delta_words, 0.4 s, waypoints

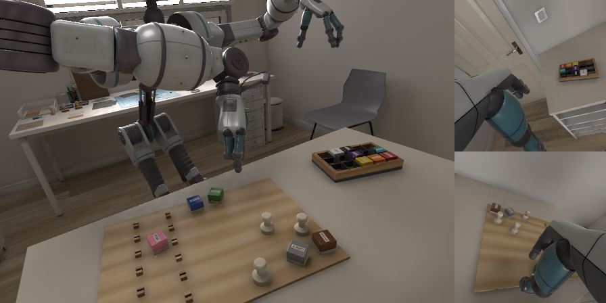R -1 325 597, 1 100 -3, -16 -3 -99, 26, tips 22 26 153, 22 90 154, 9 54 93. L 332 102 1063, 0 100 0, -70 0 71, 119, tips 22 14 152, 30 -130 154, 6 -130 154. Camera 425, -4 44 89, 100 10 0

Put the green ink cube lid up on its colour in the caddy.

R left 73 down 3 near 29 cw 5 tipleft 1 open 1t500500500i500500500m500500499 L up 1 near 1 tipaway 0
